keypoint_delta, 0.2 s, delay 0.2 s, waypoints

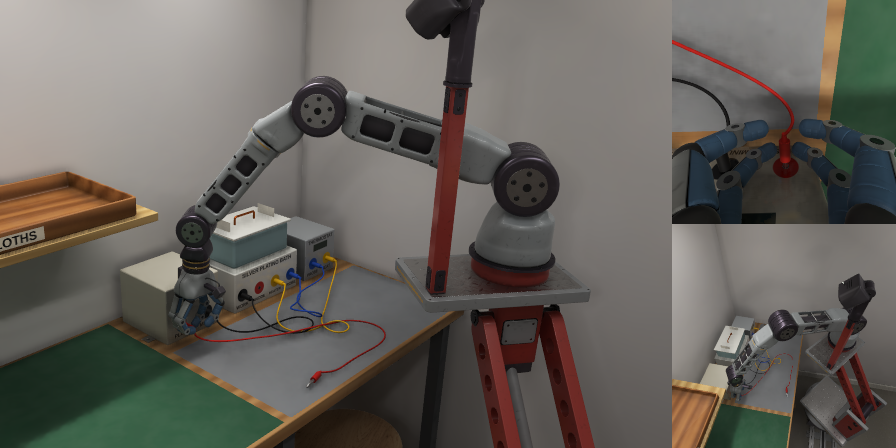R -284 810 1441, -5 100 3, -62 -1 -78, 29, tips 18 -22 131, 18 23 131, -18 17 147, -18 -17 147. Base. Camera 861, 2 35 94, 100 -5 0

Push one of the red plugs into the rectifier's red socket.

R509502493501500504497500497t500500500i500500500m500500500r500500500 B500500500
